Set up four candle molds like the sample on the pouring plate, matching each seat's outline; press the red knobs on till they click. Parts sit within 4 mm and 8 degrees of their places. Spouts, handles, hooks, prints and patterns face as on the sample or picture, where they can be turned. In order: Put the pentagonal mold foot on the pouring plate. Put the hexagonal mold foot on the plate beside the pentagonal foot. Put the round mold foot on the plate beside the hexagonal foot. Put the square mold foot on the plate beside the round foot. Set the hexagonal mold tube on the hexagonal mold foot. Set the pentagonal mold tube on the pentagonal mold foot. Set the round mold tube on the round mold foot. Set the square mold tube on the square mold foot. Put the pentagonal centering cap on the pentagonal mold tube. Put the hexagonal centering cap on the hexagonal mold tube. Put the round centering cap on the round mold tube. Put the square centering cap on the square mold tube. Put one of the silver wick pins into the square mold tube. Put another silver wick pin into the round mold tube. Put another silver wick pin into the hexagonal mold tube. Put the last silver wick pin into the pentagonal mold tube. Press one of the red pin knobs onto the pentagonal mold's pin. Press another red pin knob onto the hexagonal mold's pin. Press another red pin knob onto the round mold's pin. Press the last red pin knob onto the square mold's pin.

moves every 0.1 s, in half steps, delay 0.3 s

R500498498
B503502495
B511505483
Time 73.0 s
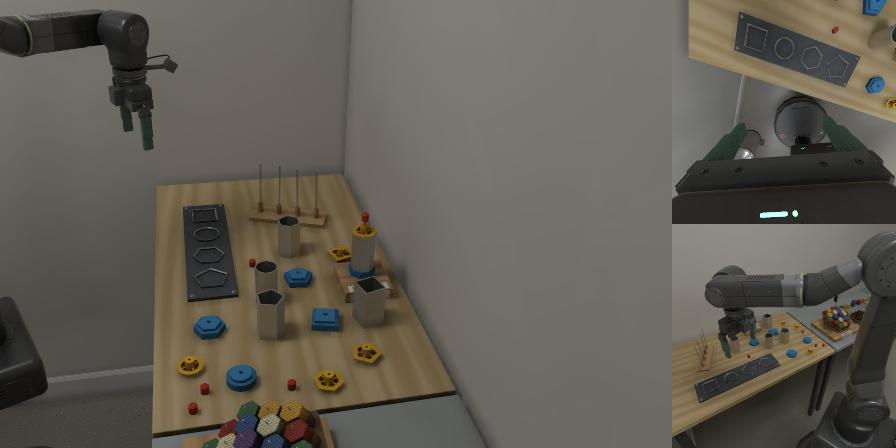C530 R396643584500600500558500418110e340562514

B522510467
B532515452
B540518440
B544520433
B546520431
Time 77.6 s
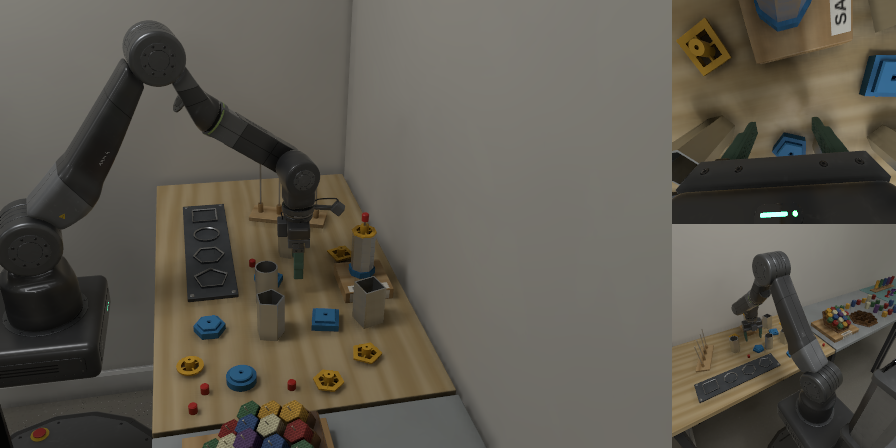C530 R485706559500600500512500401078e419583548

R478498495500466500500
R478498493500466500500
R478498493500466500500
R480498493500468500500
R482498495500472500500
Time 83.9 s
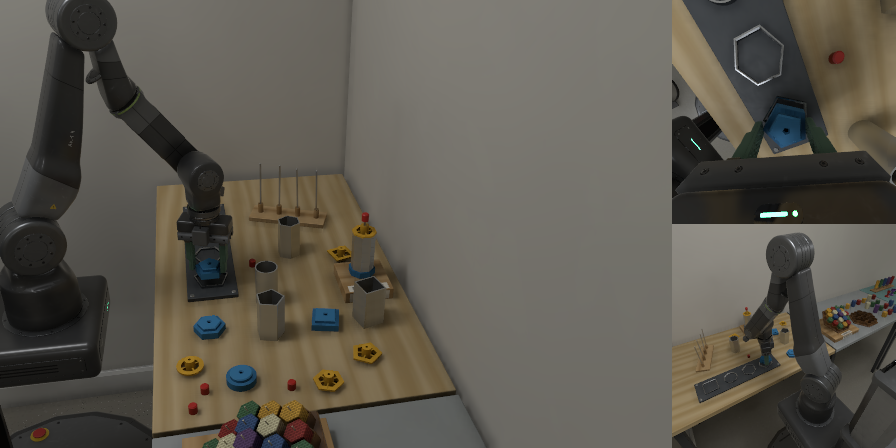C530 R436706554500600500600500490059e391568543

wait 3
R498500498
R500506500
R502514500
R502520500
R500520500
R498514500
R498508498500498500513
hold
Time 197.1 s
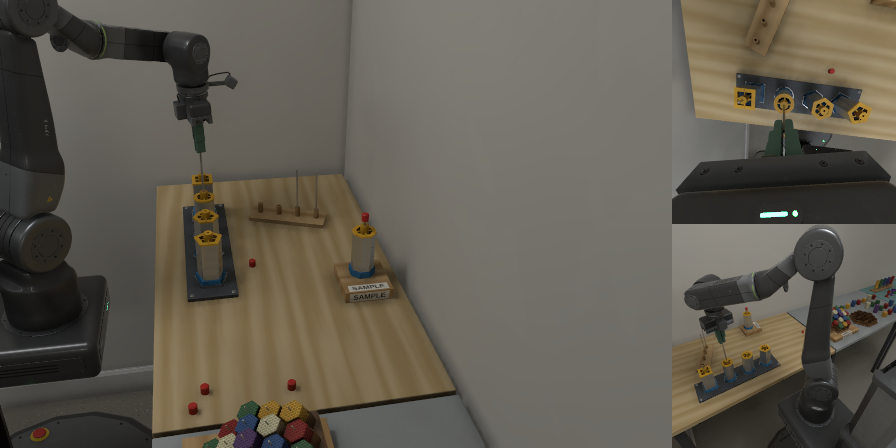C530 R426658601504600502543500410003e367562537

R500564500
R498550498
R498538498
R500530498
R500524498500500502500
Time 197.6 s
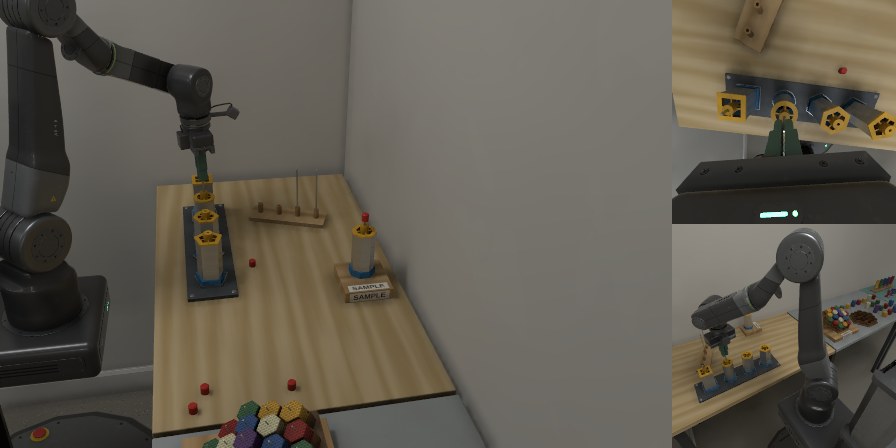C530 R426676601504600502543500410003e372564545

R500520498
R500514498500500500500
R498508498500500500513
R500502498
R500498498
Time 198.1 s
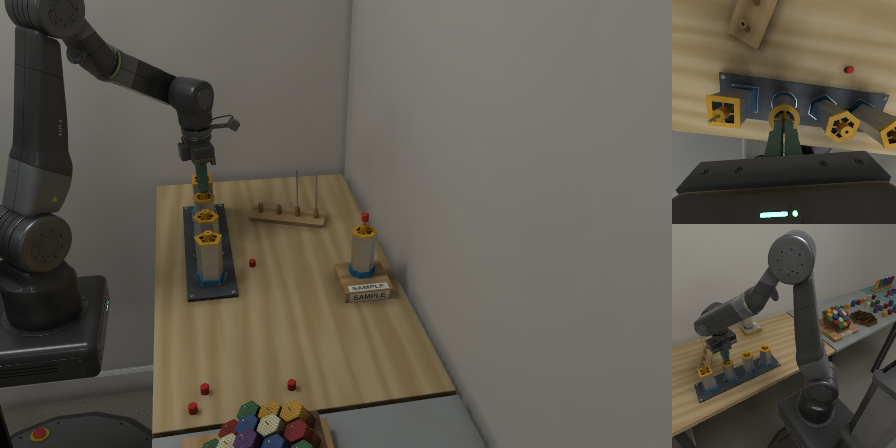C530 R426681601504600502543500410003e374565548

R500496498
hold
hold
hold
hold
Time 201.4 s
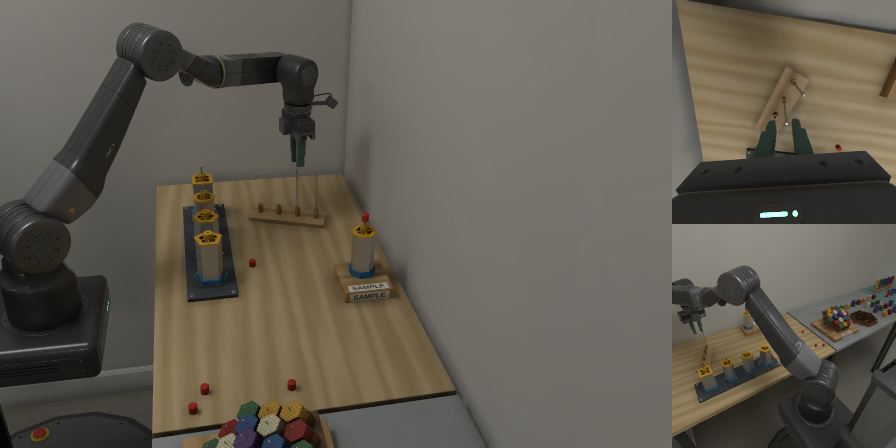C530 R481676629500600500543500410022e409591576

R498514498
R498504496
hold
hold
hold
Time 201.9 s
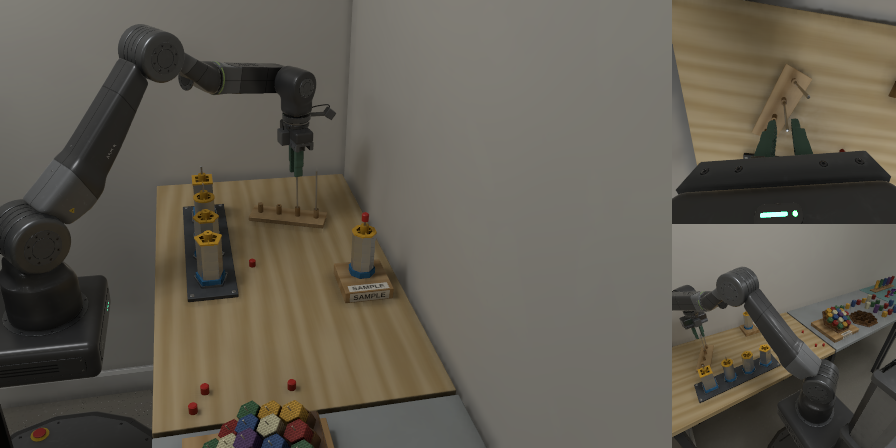C530 R480682629500600500543500410003e410592577

hold
R500492498
R500478498
R498462498
R496446496
R489438487
R474440470
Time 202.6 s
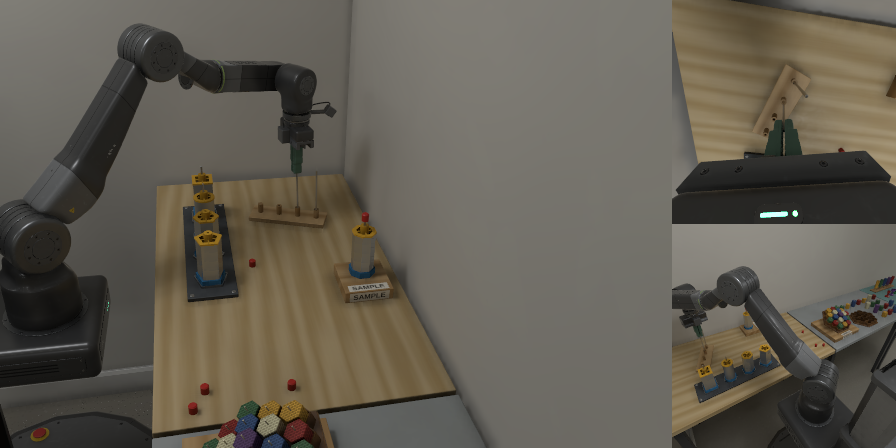C530 R481678629500600500543500410003e409591576

R455446453
R442448438
R434448430500500502500
R432452426
R430456426
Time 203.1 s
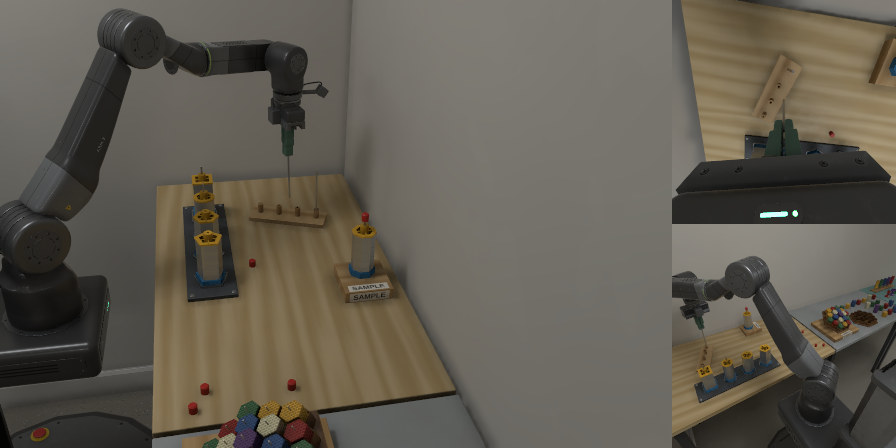C530 R472663620500600500543500410003e400580567

R430456426498500502500
R428456426
R428460426
R428462424500500502500
R428464424498500504500
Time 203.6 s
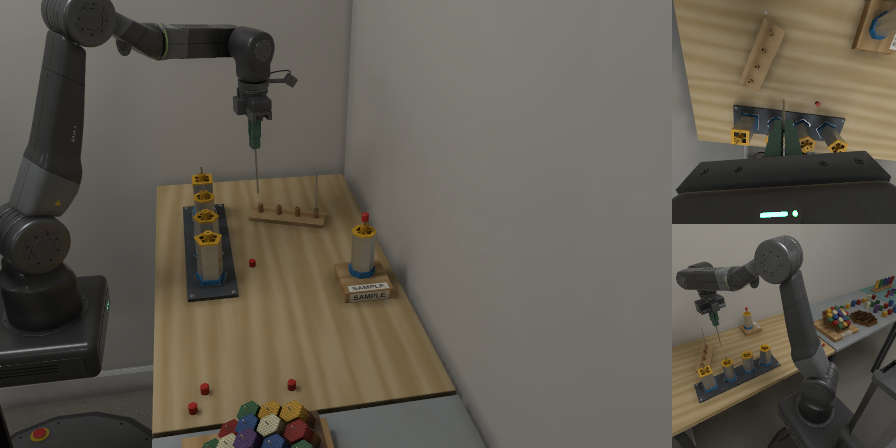C530 R454651601499600500543500410003e383567548

R432468428
R440476436
R453490449
R470506466
R483514481
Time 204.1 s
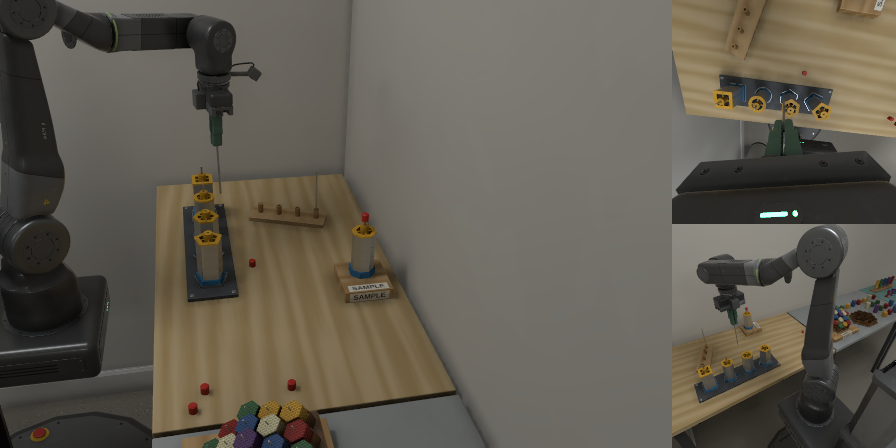C530 R436643582498600499543500410003e365561529

R494514494
R498510498
R500506500
hold
hold
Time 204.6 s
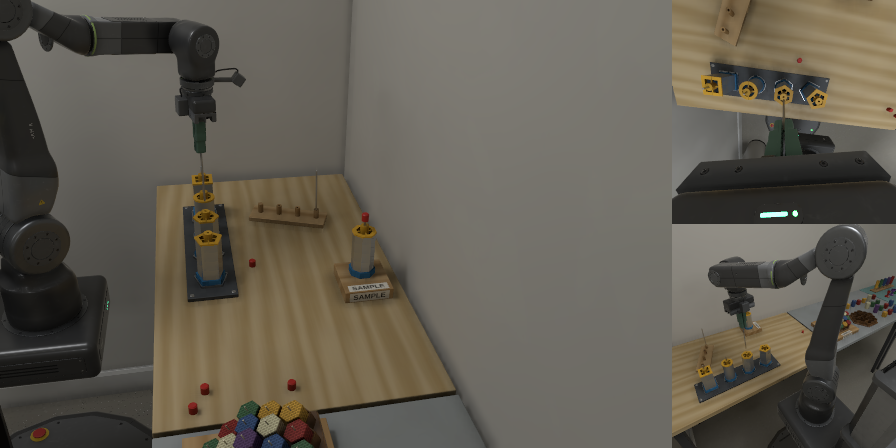C530 R431646577498600499543500410003e362560525

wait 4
R500504498
R500516498
R500524498
R500524500
R498522500
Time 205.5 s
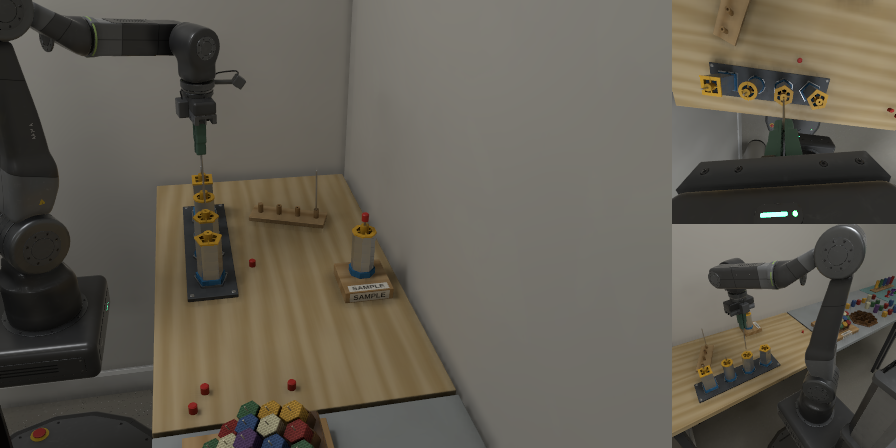C530 R431647577498600499543500410003e362560526

R498518500
R500512498
R500506498
hold
hold
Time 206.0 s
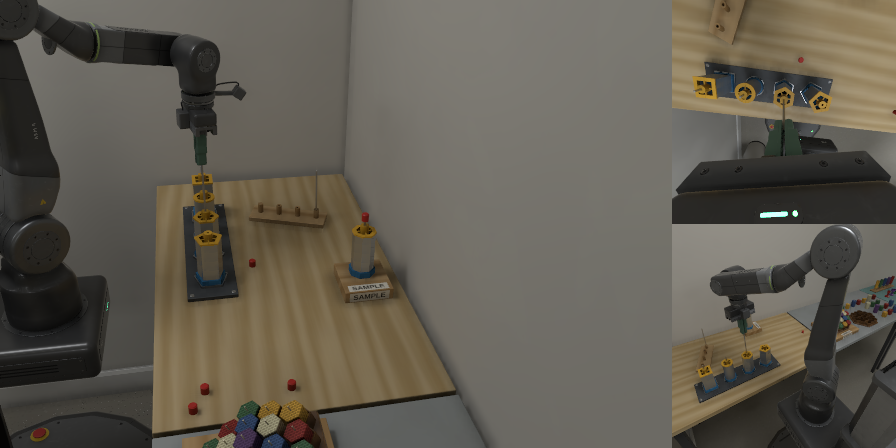C530 R431653577498600499543500410003e363560527

hold
R500504498
R500516498
R500534500
R500556500
R498570498
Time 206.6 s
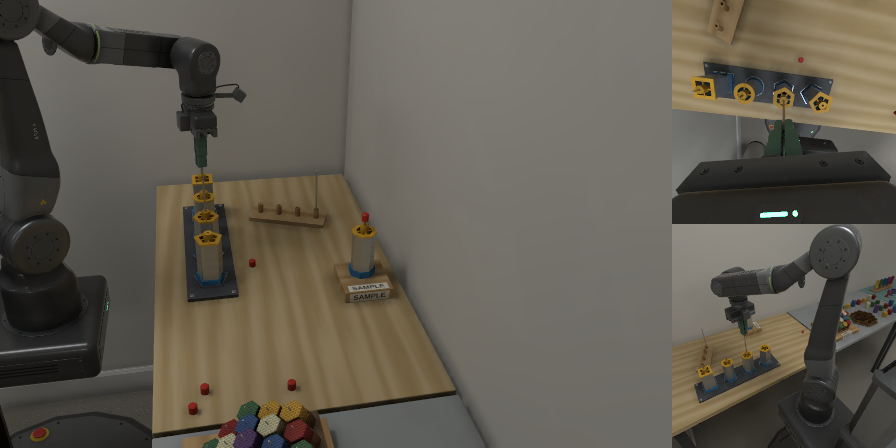C530 R431655577498600499543500410003e364560528

R498574498
R500568500
R500556500
R500544498
R498534498
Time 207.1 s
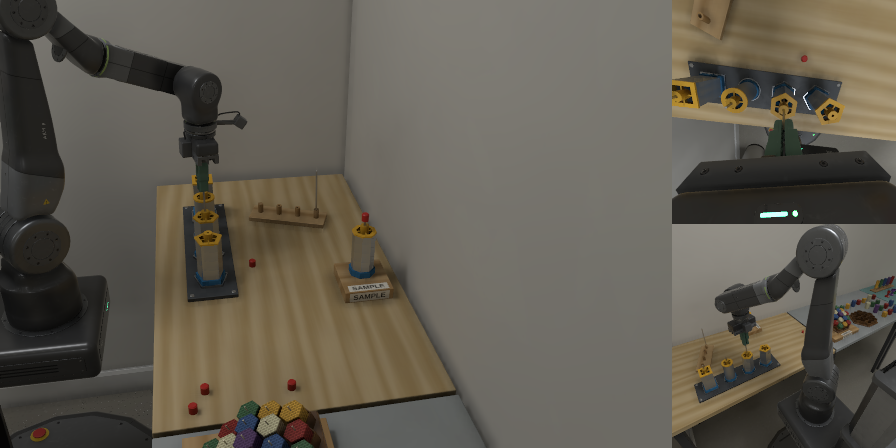C530 R431672577497600498543500410003e370562534

R500526498
R500524498
R500518498
R500510498500500500500
R498504498500500500513
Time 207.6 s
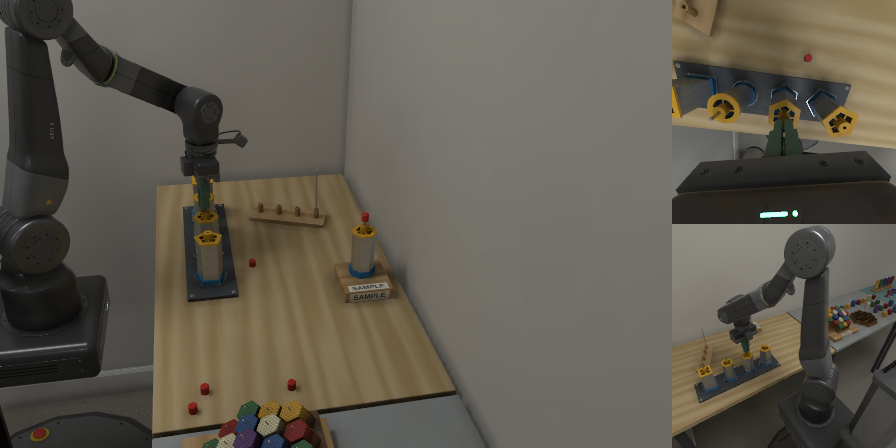C530 R431681577497600499543500410003e374563538

R500500498
R500496498
hold
hold
R498498500
R498498500
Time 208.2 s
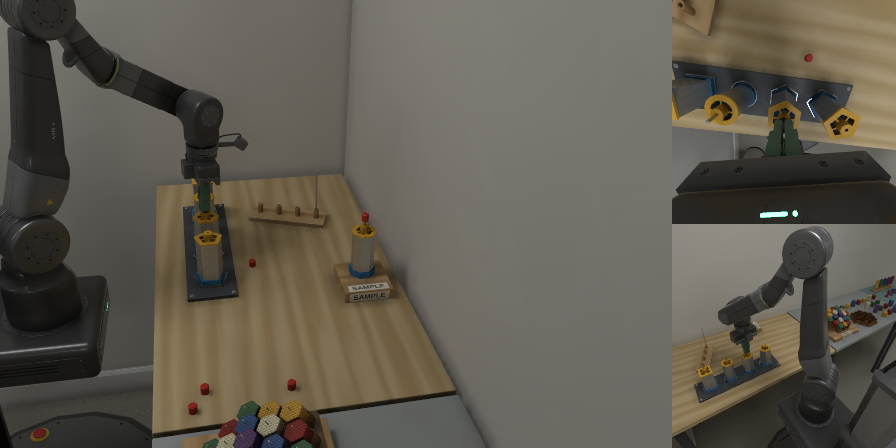C530 R431681577497600499543500410007e374563538

hold
hold
R500498498500500500506
R500486498
R500474500
R504464502
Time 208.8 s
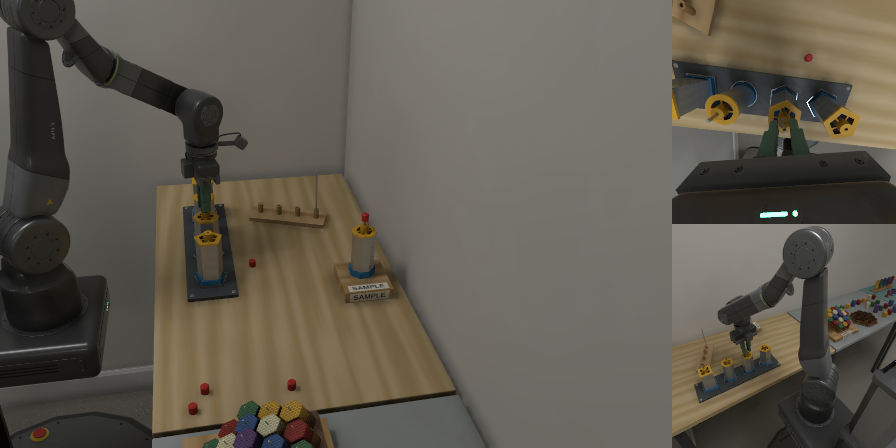C530 R431681577497600499543500410016e374563538

R512460509
R531462524
R554472543
R571482556
R578486563
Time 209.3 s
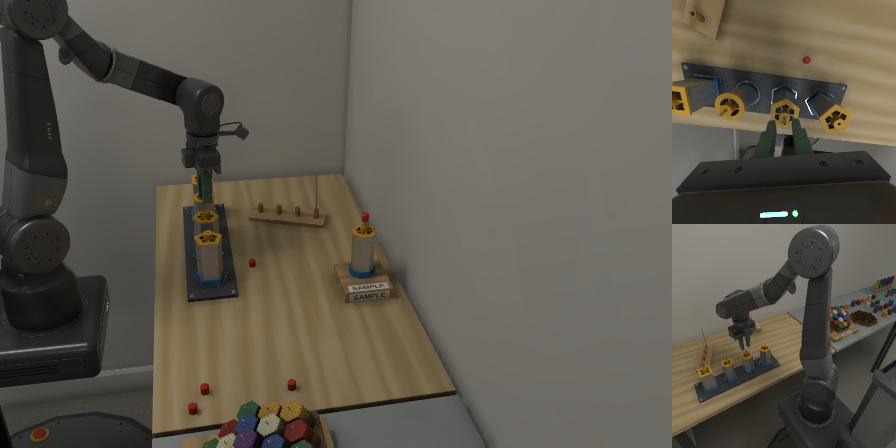C530 R433673578497600499543500410022e372562537

R582488565502500498500
R582492567
R580494565
R580496565500500498500
R582496565
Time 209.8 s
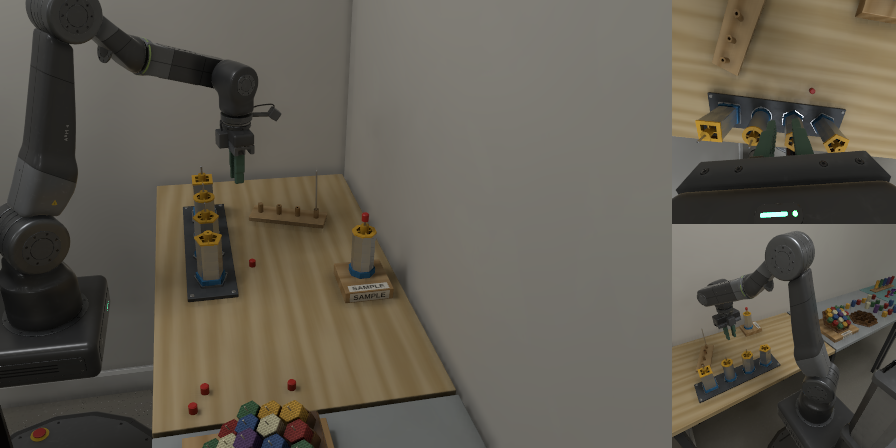C530 R453668594498600499543500410022e387569551

R582498567
R580500565502500498500
R580502563502500496500
R575504559
R565510554
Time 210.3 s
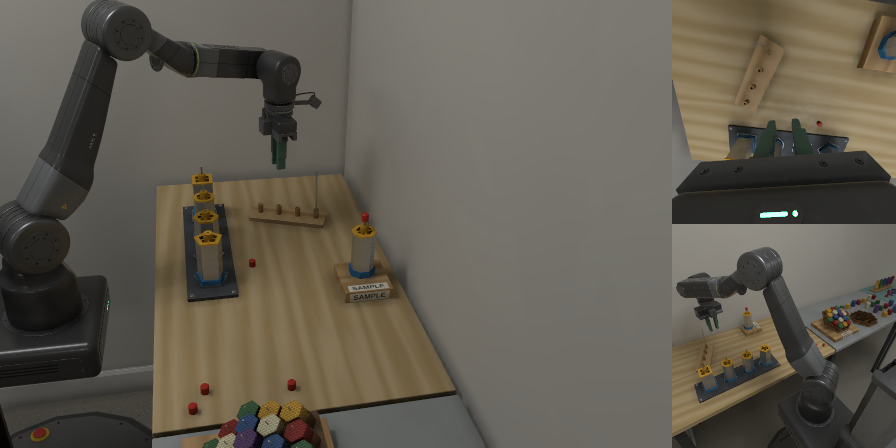C530 R475668613498600499543500410022e404582566

R550518539
R533522524
R515520511
R502518502
hold
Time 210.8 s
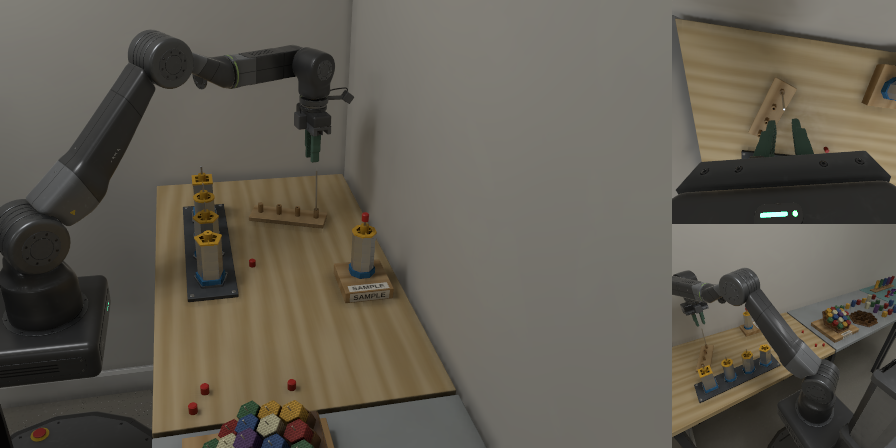C530 R493671627499600499543500410022e417598577

R498502498
hold
hold
R498500496
R496510496
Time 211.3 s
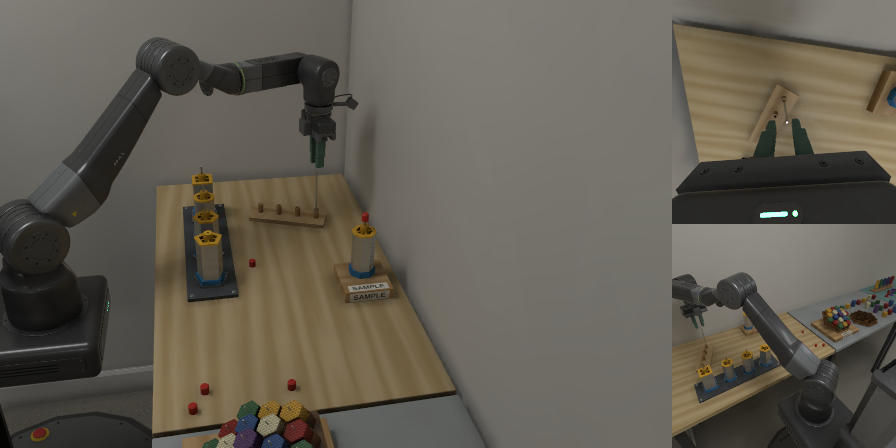C530 R494674628500600500543500410022e418599578

R496524496
R496532496
R498530496500500498478
R498520498
R498508498
hold
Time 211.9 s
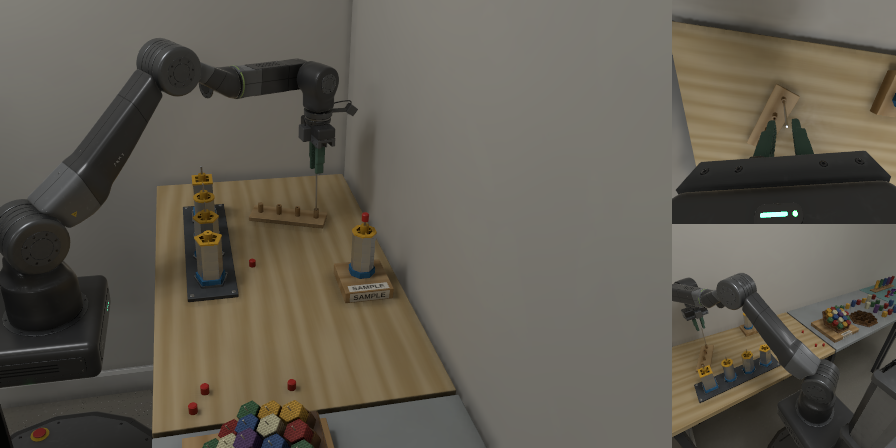C530 R493680627500600500543500410022e418600578

hold
R498498498
hold
hold
hold
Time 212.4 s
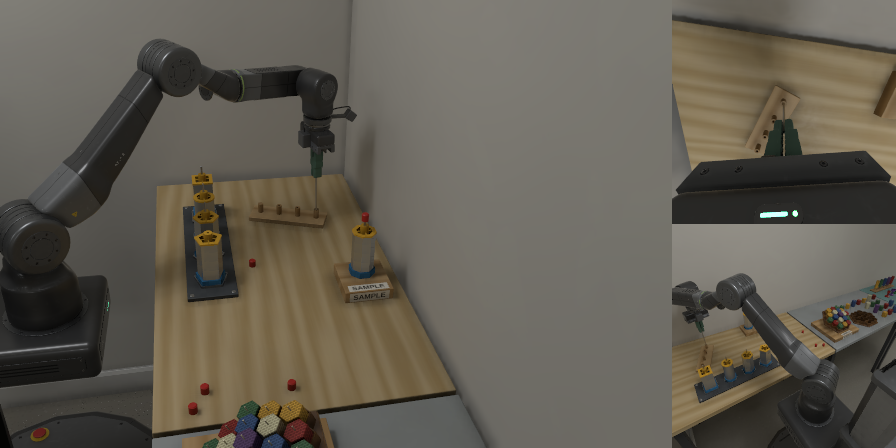C530 R493682627501600500543499410003e418600579

R498492498
R498480498
R498462498
R498446496
R491442487
R478448471
R463452452
R450456433500500502500
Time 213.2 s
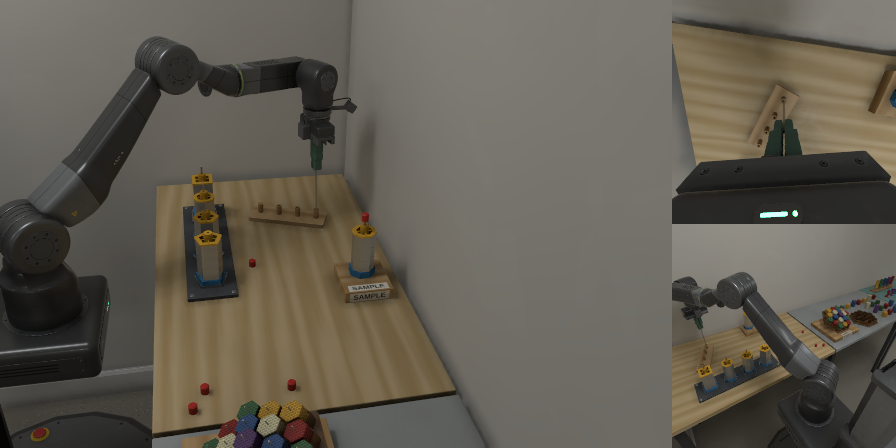C530 R493674627501600500543500410003e416597577

R443456422
R439460420
R439462420
R439464418
R437464416500500502500
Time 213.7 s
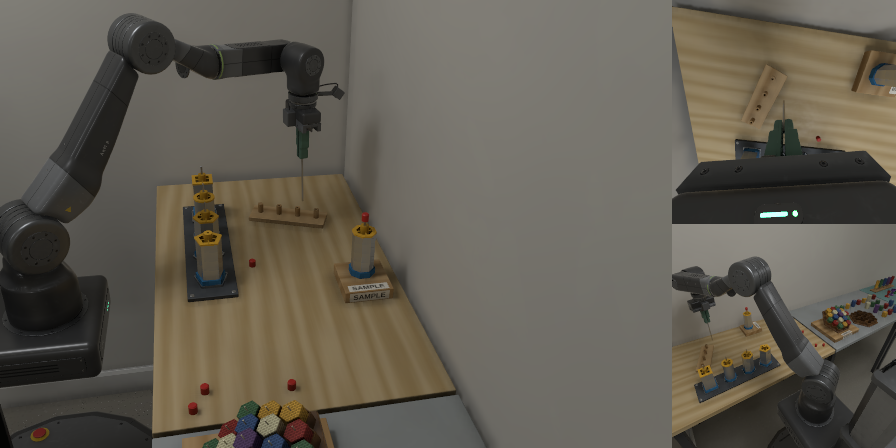C530 R482662612500600500543500410003e403580562

R437466416
R437466418
R437468418498500502500
R437468418
R437470418
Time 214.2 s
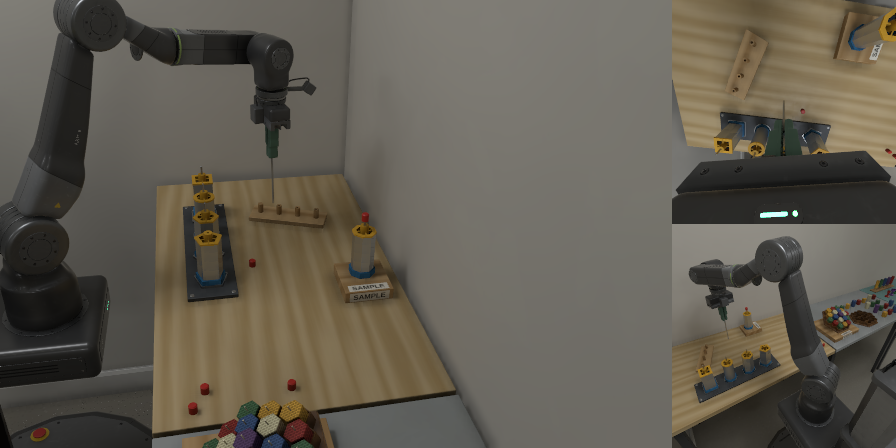C530 R465653590499600500543501410003e386567545

R437472418
R437474418
R441478422
R448486431
R459496445498500502500
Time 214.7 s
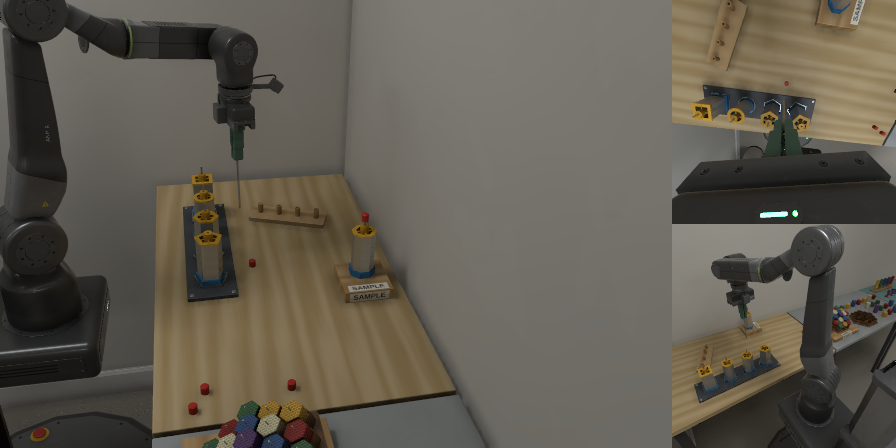C530 R449645569499600500543500410003e367561528

R472508464
R485516481500500502500
R494514492
R500510498
hold
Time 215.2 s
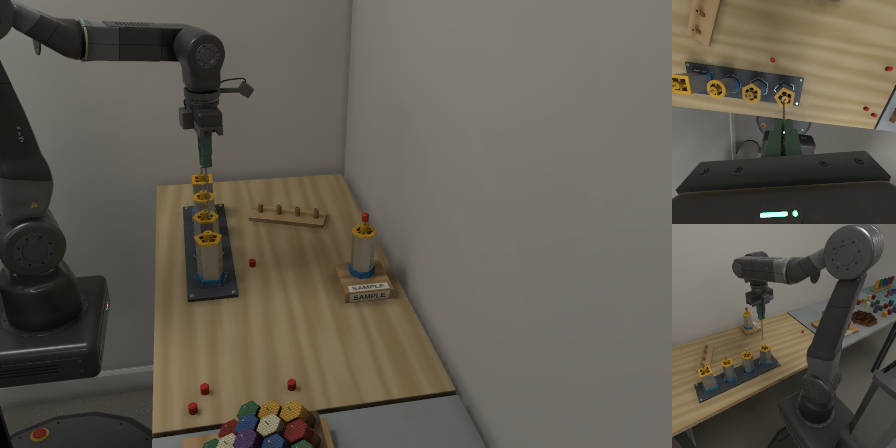C530 R437644554498600499543500410003e357560520

R500502500
hold
hold
hold
hold
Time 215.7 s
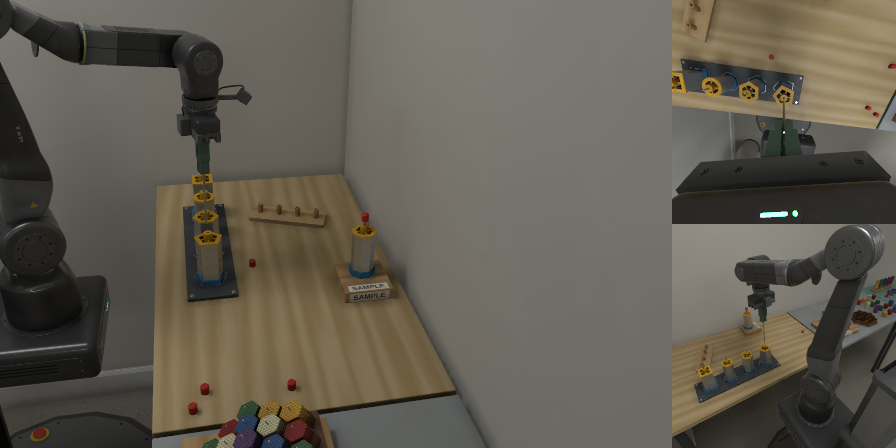C530 R437646553498600499543500410003e357560520

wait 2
R500504500
R500514500
R500524500
R500526500
R500522500
R498518500
R498512500
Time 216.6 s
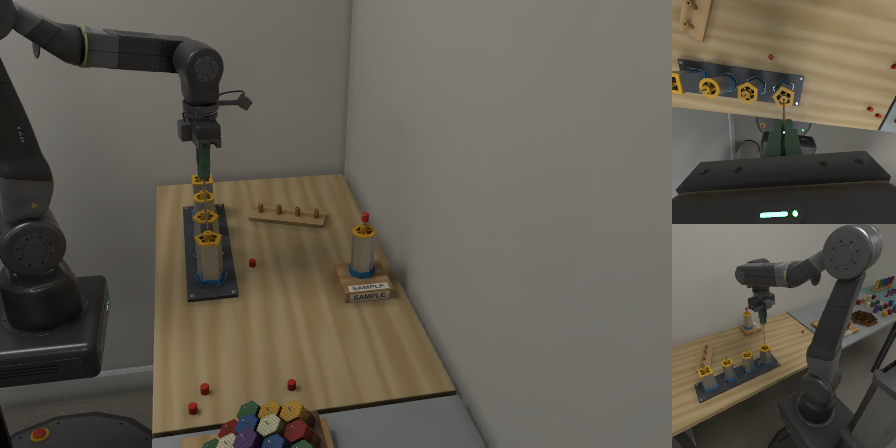C530 R437650554498600499543500410003e358560521

R500506500
hold
hold
hold
R498504498
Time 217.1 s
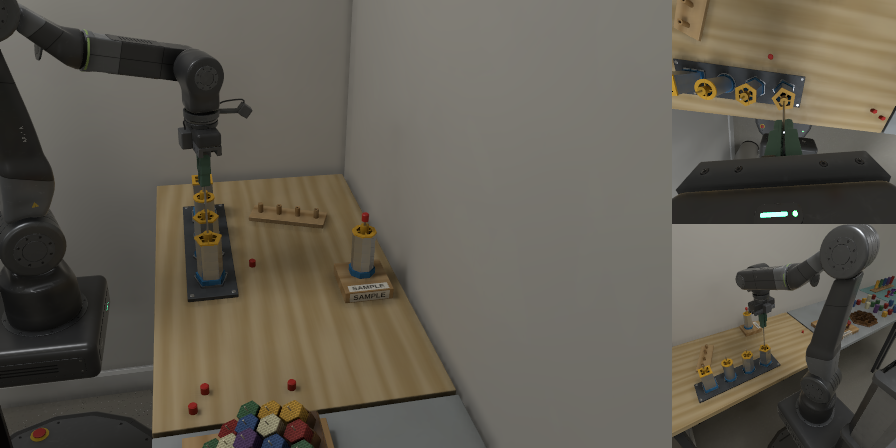C530 R437653554498600499543500410003e359560522

R498516498
R500534500
R500556500
R500570500
R500574500
R500568500
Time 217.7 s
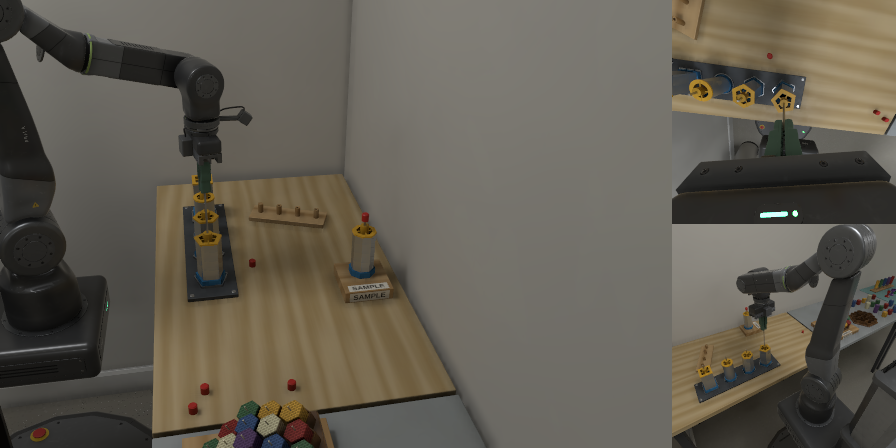C530 R437660554498600499543500410003e362560524

R498556500
R498544498
R498534498
R500526500
R500520500
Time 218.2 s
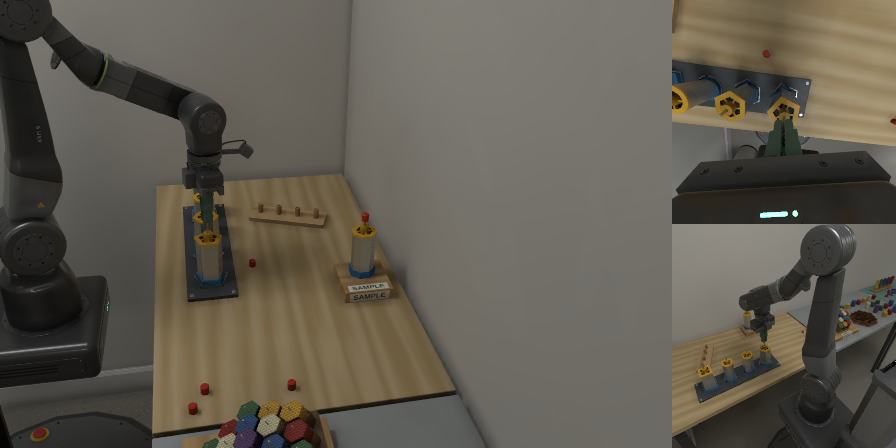C530 R437677554498600499543500410003e371561529

R500512500
R498506498
R498504498500500500513
R498500498
R498496500
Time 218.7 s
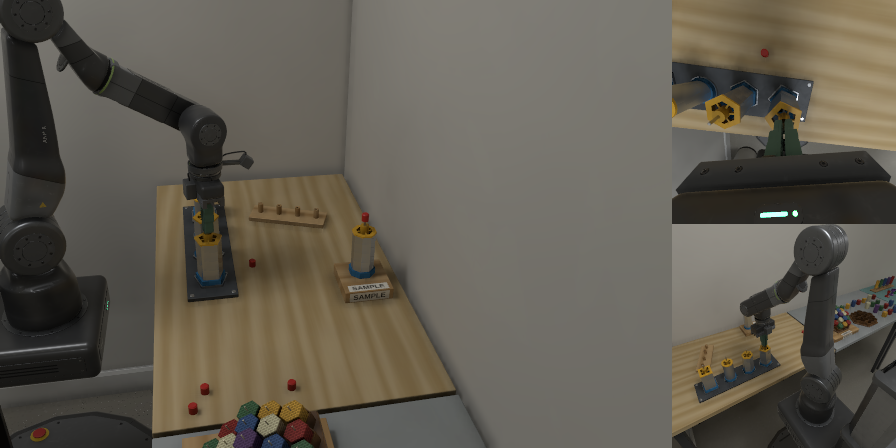C530 R437681554498600499543500410003e373562531

hold
hold
hold
hold
hold
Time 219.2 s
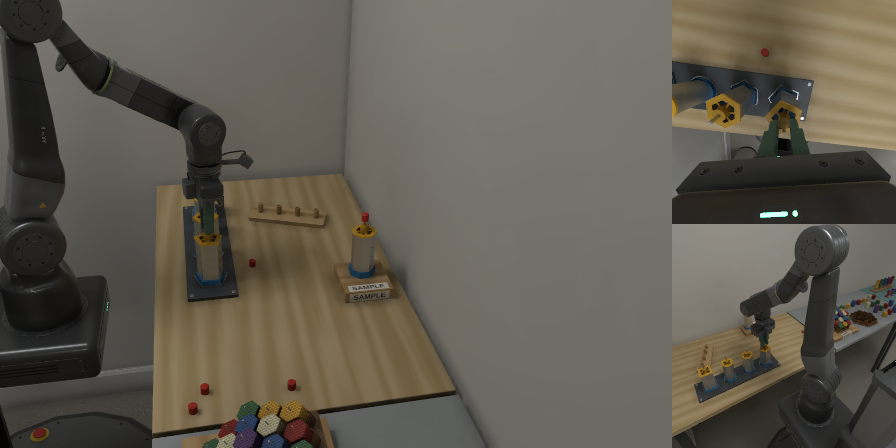C530 R437681554498600499543500410016e373562531

R500498498500500500513
R500488498
R500476498
R500462494
R501456486
R502464464500502498500
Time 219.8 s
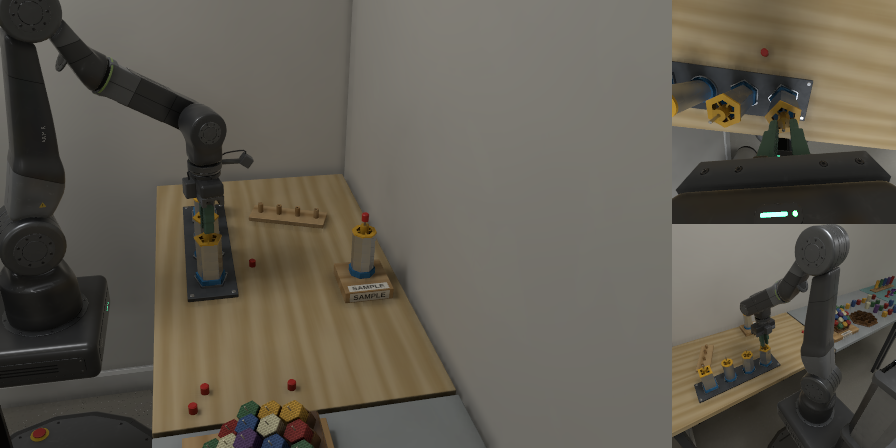C530 R437679554498600499543500410022e371561530

R504480440
R505498418500502500500
R508514404500504500500
R508524398
R508530398498504500500
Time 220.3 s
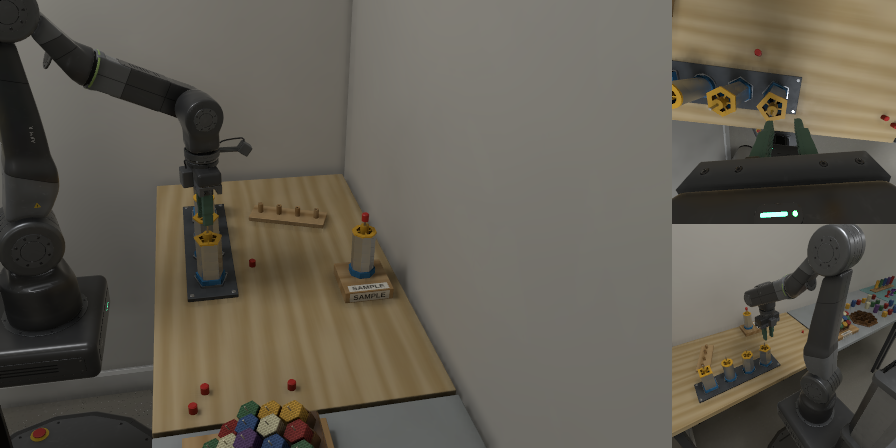C530 R438671544499600500542500409029e365560524

R508534400
R508536400498502500500
R508534400500502498500
R508534400500504498500
R506536400
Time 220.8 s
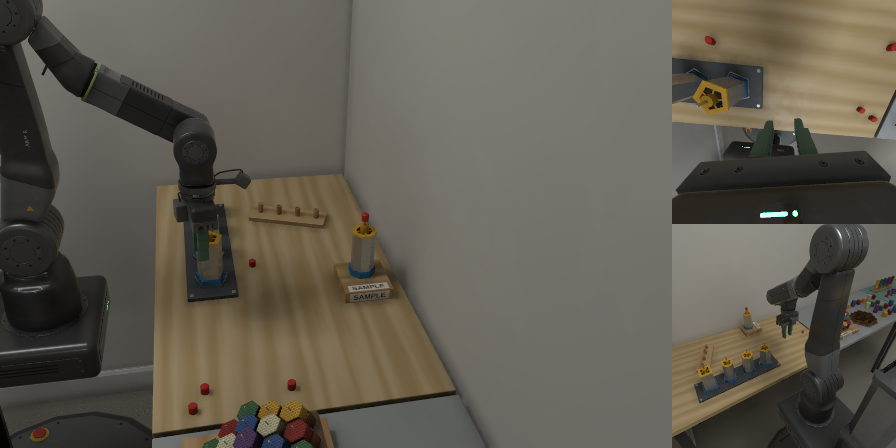C530 R440678517499600500539501408029e371561522

R508538400498504500500
R508538400
R508538400498502500500
R508538402498502498500
R508540404498504498500
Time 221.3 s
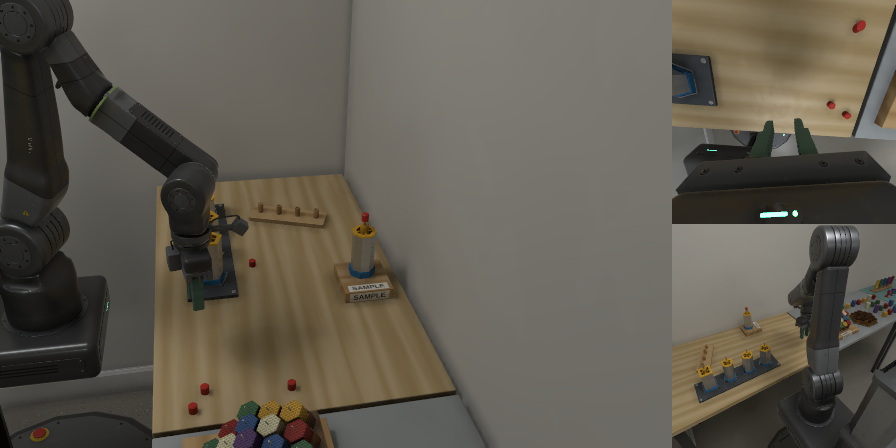C530 R442688491499600501536501407029e385564515

R507542408
R507544416498502500500
R504544436498502500500
R503540458
R501530478
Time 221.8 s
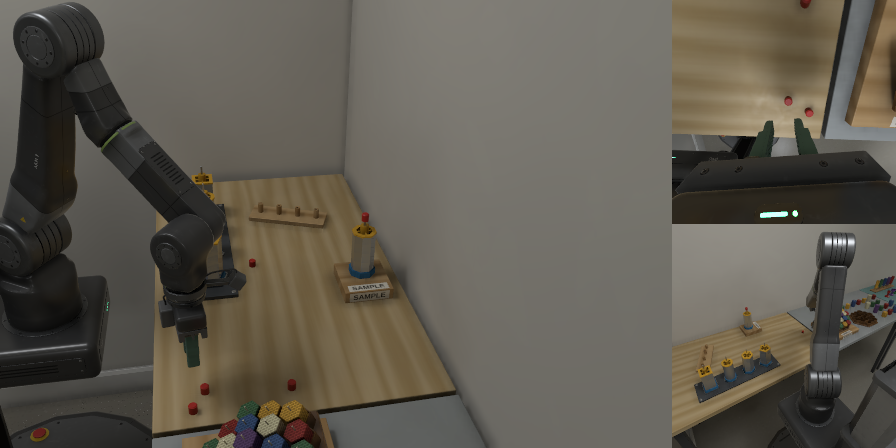C530 R445698465500600501534501406029e399570502

R500522492
R498512502
hold
hold
hold
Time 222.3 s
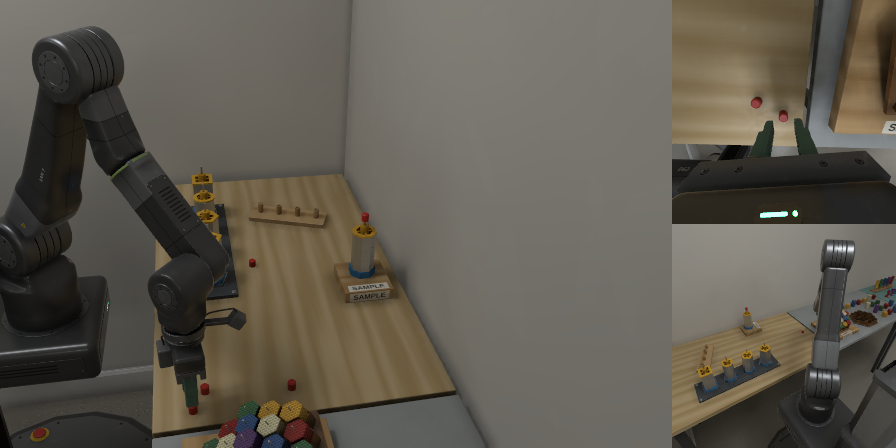C530 R445707457500600500534500406029e406575496

R500504502
R502516502
R504528504
R502532502
R500528502500500500471
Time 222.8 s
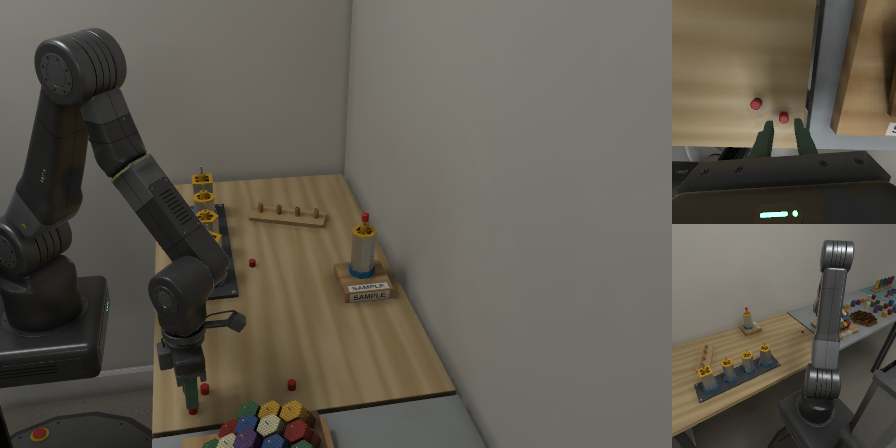C530 R446709457500600500534500406029e407575495

R498516502
R498506502
hold
hold
hold
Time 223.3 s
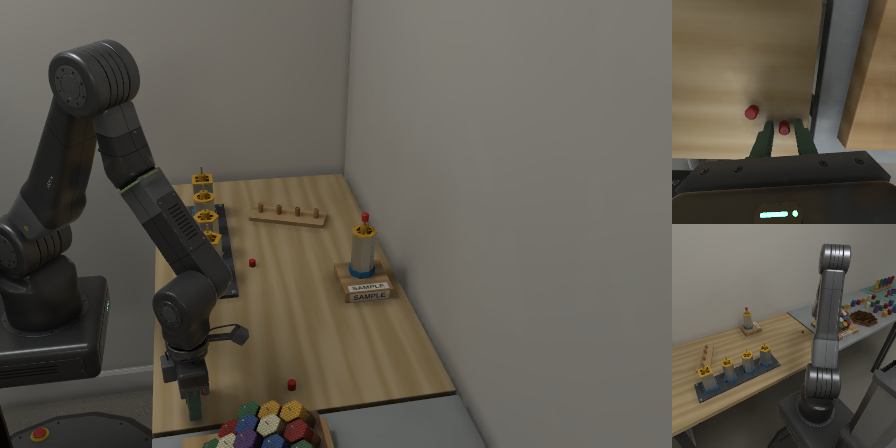C530 R446715457500600500534500406025e411578493

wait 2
R498494504
R498480508
R497464520
R495448546
R494438572
R491438588
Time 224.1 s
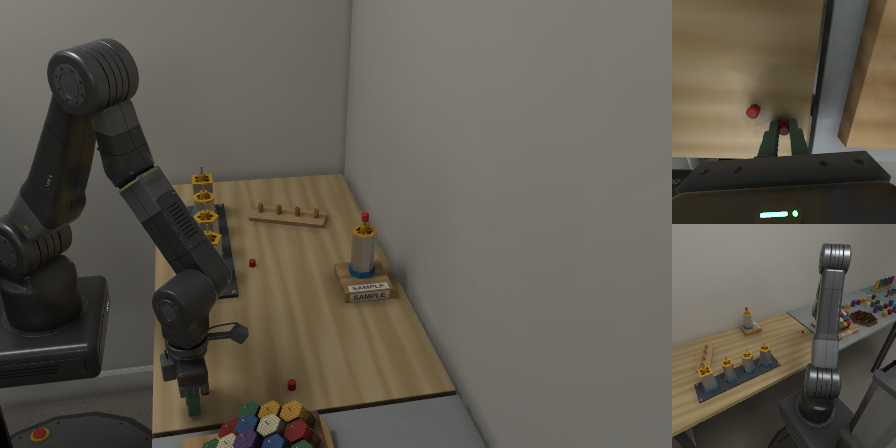C530 R446713458500600500534500406015e408576496

R488444595
R490448598
R490450600
R490452602
R492454602
